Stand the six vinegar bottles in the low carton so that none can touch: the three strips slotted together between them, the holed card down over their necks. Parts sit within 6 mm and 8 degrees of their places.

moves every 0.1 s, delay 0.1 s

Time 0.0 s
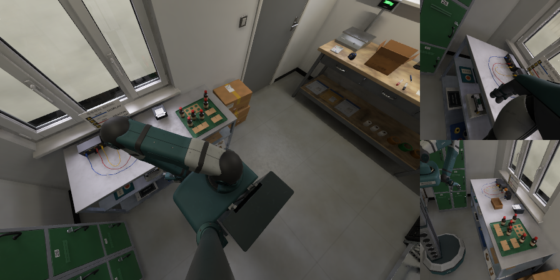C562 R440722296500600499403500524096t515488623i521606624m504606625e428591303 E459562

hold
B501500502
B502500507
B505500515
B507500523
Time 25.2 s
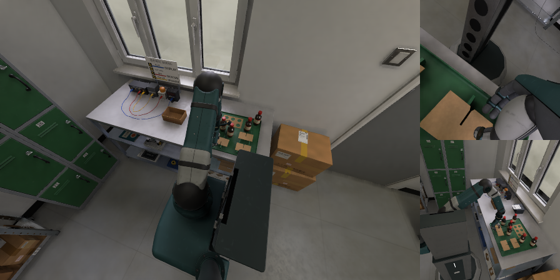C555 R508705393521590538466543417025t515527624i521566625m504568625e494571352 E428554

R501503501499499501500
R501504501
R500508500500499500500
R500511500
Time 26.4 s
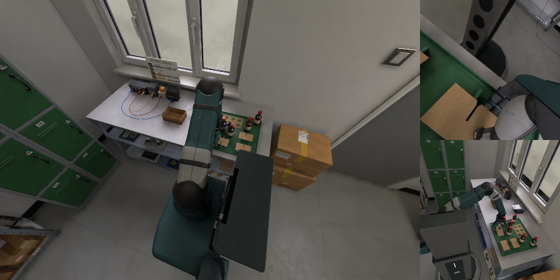C555 R509711396520591537467542415028t515525625i521568625m504569625e495577356 E428554

Rt500506500i500496500m500495500
hold
Rt500506500i500495500m500495500
Rt500508499i500501500m499500500
Rt500508499m500501500
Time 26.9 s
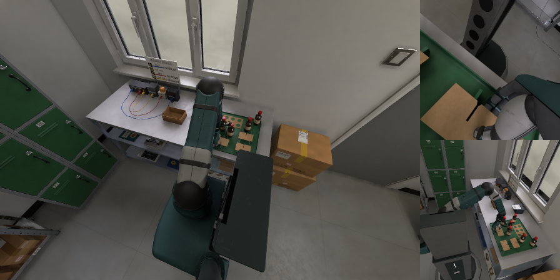C555 R509711396520591537467542415023t515528625i521566626m504565626e495577356 E428554

Rt500509499
Rt500508499
Rt500509499
Rt500509499
Rt500510499
Rt500511498
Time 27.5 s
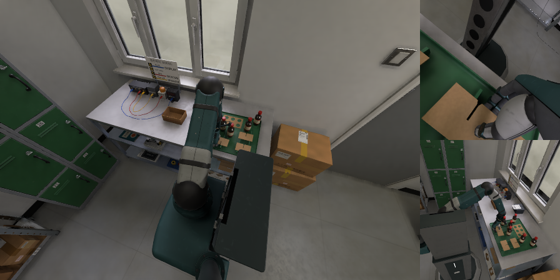C555 R509710396520590538467542416022t515531626i521569626m504567626e495576355 E428554

Rt500512498
Rt501514496i499493499m500496499
Rt502521493i499488497m500493498
Rt503527490i499485496m500491497
hold
R500502500t503527490i500485496m500492497
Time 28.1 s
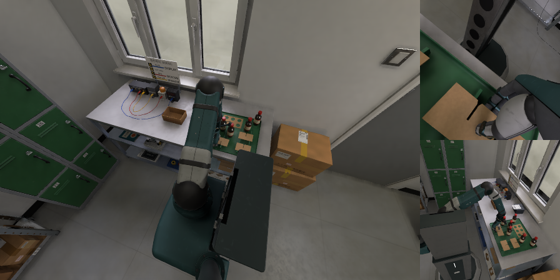C555 R509710396520590538467543416017t515534626i521567626m504565626e495576355 E428554

R501498502
R502493504
R502490506
R502488506t502519492
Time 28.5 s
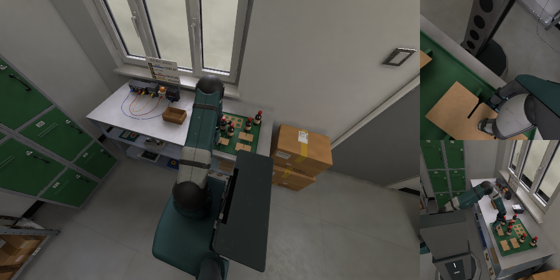C555 R509707397520590538467543416006t515542624i522563625m504561624e495575354 E428554

R502486505
R502484504t501512495m501495498
R500480501
R498474497499501500500t501509496i499492497m501494497
